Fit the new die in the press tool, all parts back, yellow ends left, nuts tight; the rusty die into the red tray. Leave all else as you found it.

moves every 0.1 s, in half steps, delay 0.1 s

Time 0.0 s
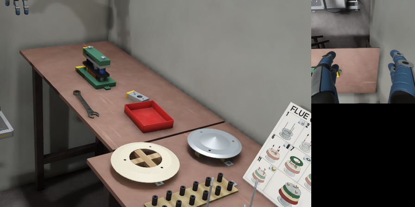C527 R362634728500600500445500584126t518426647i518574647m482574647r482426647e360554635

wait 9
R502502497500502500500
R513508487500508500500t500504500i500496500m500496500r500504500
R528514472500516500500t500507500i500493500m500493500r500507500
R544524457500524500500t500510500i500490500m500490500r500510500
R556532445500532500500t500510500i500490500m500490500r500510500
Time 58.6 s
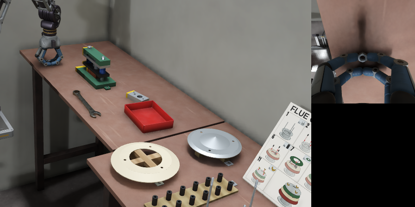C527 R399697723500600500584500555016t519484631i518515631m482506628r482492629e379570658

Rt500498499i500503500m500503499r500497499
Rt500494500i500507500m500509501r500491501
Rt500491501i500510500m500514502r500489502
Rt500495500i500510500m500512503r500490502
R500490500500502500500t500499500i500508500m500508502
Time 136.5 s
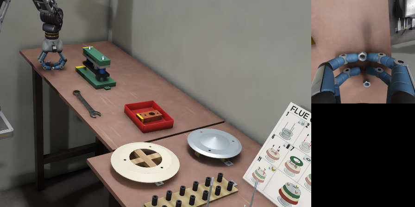C527 R404697713501600500406501465016t518483631i518515631m482514631r482486631e381566652

Rt500507495i500488493m500490493r500510493
Rt500513493i500481489m500485489r500515489
R500496500t500513493i500482488m500486490r500514490
R502480501500496500500t500514493i500480489m500487493r500513493
R504462500502492501500i500480488
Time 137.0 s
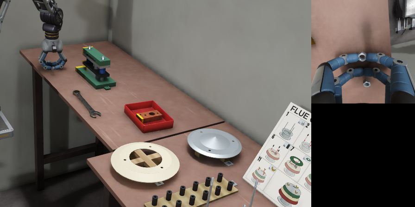C527 R404697713501600500406501465013t518484630i518513630m482506626r482494626e381566652

R513440498500488500500i500479488
R523422500500484500500i500479487
R539418500500482500500
R555422498499482502500
R567432498499480502500
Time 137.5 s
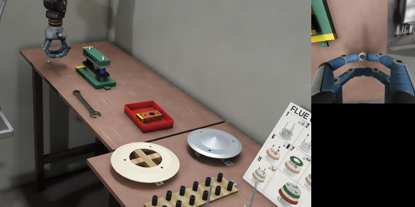C527 R408682713501600501411501455013t518485630i518513631m482505627r482494627e380560643

R576442497500480500500
R585450497500482500500
R588456496500484500500
R584462496498484499500
R574466497499486497500
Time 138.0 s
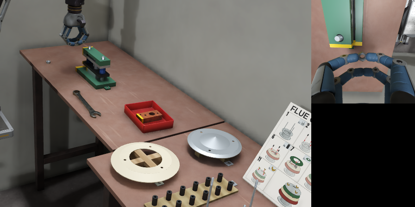C527 R431664712499600501421500439013t518485630i518513631m482505627r482494627e387560639

R555484498501490498500
R533500499500494500500
R516506500
hold
hold
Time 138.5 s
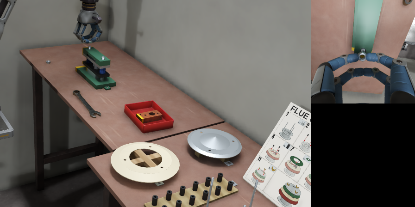C527 R443660711500600500426500433013t518485630i518513631m482505627r482494627e392563640

hold
R500502500
R498506499
R498510499
R498510499
R498512499
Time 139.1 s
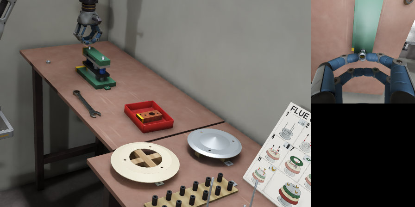C527 R443662711500600500426500433013t518485630i518513631m482505627r482494627e392563640

R498512499
R498512499
R500510500
R500510500
R500510500
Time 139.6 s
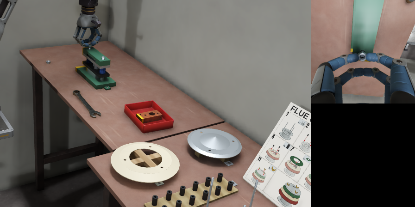C527 R443665711500600500426500433013t518485630i518513631m482505627r482494627e393563641

R500508500
R500506500
hold
hold
R500500500
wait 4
Ri499479486
R503500502500520500500
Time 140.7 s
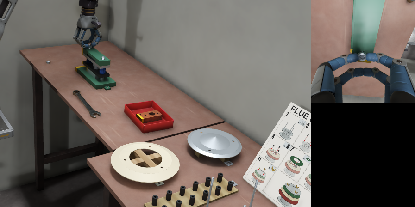C527 R443666711500600500426500433013t518485630i518513630m482505627r482494627e393564641

R508500507500564500500
R514502508501598498500
R518502506501610498500
R518502501500612500500
R518502497500610500500
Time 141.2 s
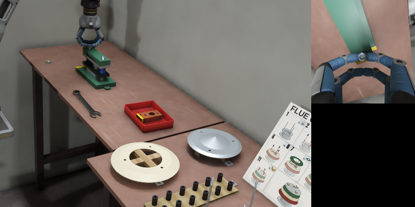C527 R446666712501600500401501489013t518485630i518513630m482505627r482494627e395565643

R517502494500610500500
R515502490500612500500
R513502487500612500500
R510502483500610500500
R507502481500610500500
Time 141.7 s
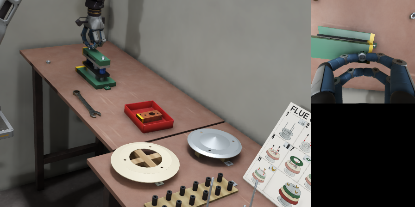C527 R450666710500600500442500581013t518485630i518513630m482505627r482494627e397566642

R502502480498612499500
R498502480497612501500
R493502480499610502500
R490502482500610500500
R486502485498610499500
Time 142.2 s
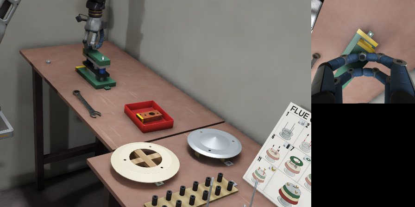C527 R451666706500600500541500591013t518485630i518513630m482505627r482494627e397564640

R484502488497610501500
R480502490499610502500
R480502495500610500500
R479502499498610499500t501513493i499478486
R479502504499612502500i499478486
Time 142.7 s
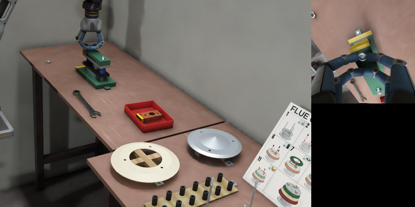C527 R448666703500600500598500520013t518485630i518513630m482505627r482494627e394562637

R480502507499612502500i499478486
R482502510500610500500i499478486
R485502514500610500500i499478486
R489502519499610502500
R492502521499610502500
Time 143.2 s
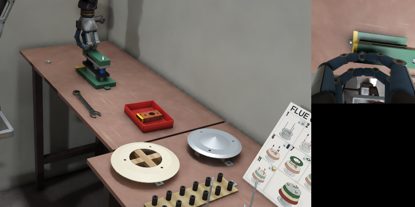C527 R443666704500600501558500418013t519485631i518513630m482505627r482494627e392561637

R497504521500610500500
R502504520500610500500
R504504516500590500500t500507496i499487493m500493496r500507496
R504502509500544500500t500501500i500498500m500499500r500501500
Rt500499500i500500501m500501500r500499500
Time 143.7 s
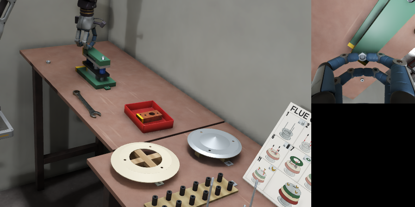C527 R442666709500600500463500407013t519485631i518514630m482505627r482494627e392563640

hold
R501502503500496500500t500499500i500500499
Rt500499500i500500499m500501500r500499500
R500500500500492500500t500495500i500504499m500504500r500496500
R499500497502480501500t500493500i500507499m500512502r500488502
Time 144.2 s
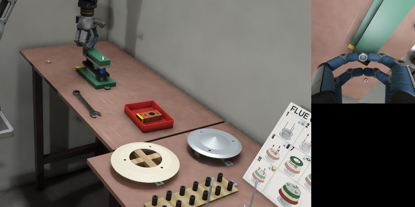C527 R442666709500600500460500408017t519483631i518516631m482507627r482493628e393563641

R497500493502456501500t499495500i500508499m500513502r500488502
R497498486500422500500i500504499m500510502r500490502
R499498483500398500500t499501500i500501500
R503500483500390500500t500501500i500499500m500503501r500497501
R507502483500388500500
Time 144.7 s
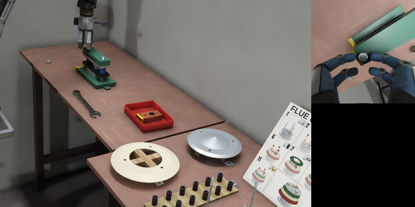C527 R442666707500600501504501400030t518477631i518523630m482520629r482480630e392562639

R509500485500386500500
R513500487500386500500
R515500490500388500500
R517500494500388500500
R517500499500388500500
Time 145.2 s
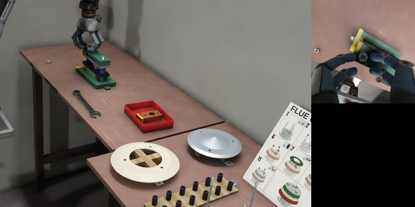C527 R445666703500600500593500464029t518478631i518522630m482522630r482478630e393561637

R518500501500388500500
R518500506502388501500
R515500509502388501500
R513500513500388500500
R511500516500388500500
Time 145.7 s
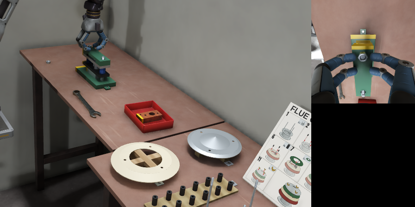C527 R449666704499600500577500564028t518478631i518522630m482522630r482478630e396563638

R507502516500388500500
R503500518500388500500
R499500518500388500500
R496502519502388501500
R493500517502388501500
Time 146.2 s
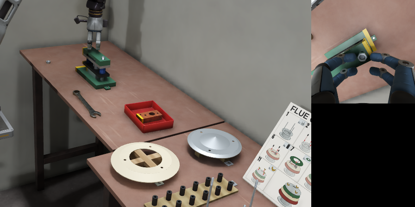C527 R451666709500600499482501598028t518478631i518522630m482522630r482478630e397566642

R489500514501388498500t500504500i500497500m500497500r500503500
R487498511501388498500t500506500i500494500m500494500r500505500
R486500508500388500500i500491500
R484500504500386500500t500501500i500495500m500495500r500505500
R484500500500408500500t500497499i500501500m500495500r500505500
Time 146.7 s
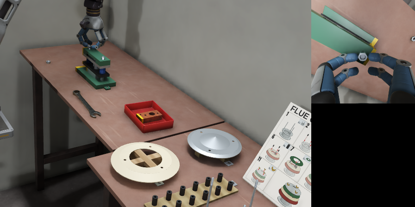C527 R448666712501600500405501532019t518483631i518518630m482517630r482482630e396566643

R492500498500454500500t500498500i500499500m500498500r500502500
Rt500504498i500492497m500494497r500506497
Rt500511495i500484492m500487492r500513492
Rt500514492i500479487m500482488r500518488
R504500500500522500500i500481488m500487492r500514492
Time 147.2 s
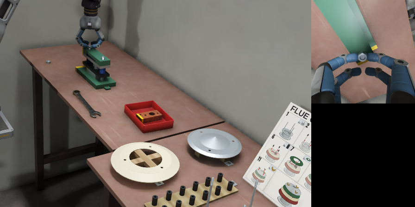C527 R446666712501600500400501490014t518484630i518514630m482509627r482490628e395565643

R513500501500566500500t500513494i500479488m500489495r500511495
R517500499500602500500
R517500494500614500500r500511494
R517500491500614500500t500510494i500482489m500492495r500508495
R514500488500614500500t500508496i500485492m500495498r500505497
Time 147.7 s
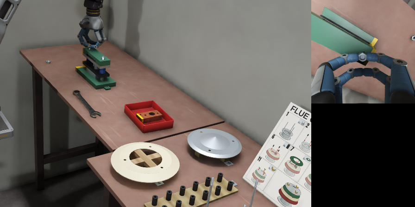C527 R449666711500600500415500553013t518485630i518514631m482505626r482494627e396566643

R511500486500614500500t500506497i500488494m500498499r500502499
R506500482500614500500t500505498i500490496m500500501r500501500
R501502482500614500500t500504498i500492496m500501501r500499500
R499502483497616501500t500503498m500502501r500499500
R494500483497616501500i500493497r500498501
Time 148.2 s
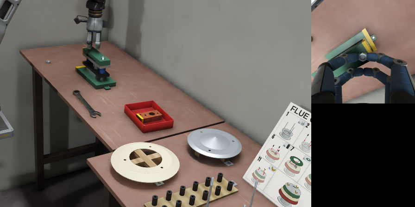C527 R451666707500600500507500600013t518485630i518514631m482507628r482493628e397565641

R489500484500614500500i500493497r500499500
R488500486500614500500t500506498i500491496m500498499r500502499
R484502488500614500500t500506497i500489494m500497498r500504498
R481500493498614499500
R480500498498614499500
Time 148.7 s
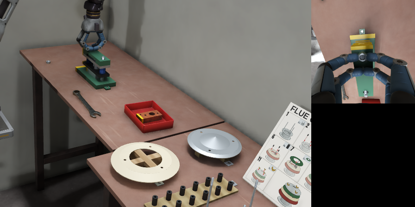C527 R449666703500600500591500540013t518485630i518514631m482507628r482493627e395563638

R480500502500614500500r500501499
R481500505500616500500t500505498i500490495m500499500r500501500
R482500510500616500500
R485500514500614500500r500501500
R488500516500614500500t500504498i500491495
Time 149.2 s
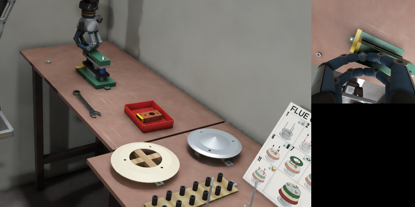C527 R444666704500600500584500447013t518485630i518514631m482507627r482493627e393561637

R492500518500614500500i500491496m500500499r500500499
R495500520500614500500t500503498i500492496m500501500r500499500
R500502519500614500500
R504502516500594500500t500502499i500495498
R503500511500552500500t500501500i500499500m500499500r500501500
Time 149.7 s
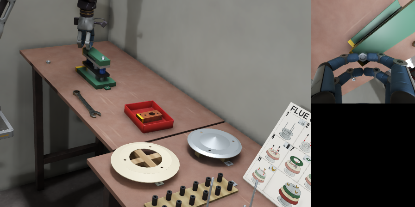C527 R442666708500600501482501402014t518484630i518514631m482508628r482492628e392562640

R502500504500512500500t500499500i500501500m500499500r500501500
R500500500500484500500m500501500r500499500
R499500495500454500500t500499500
R495500488500418500500t500498500i500501500m500502500r500498500
R499500483500396500500t500495500i500504500m500505500r500495500
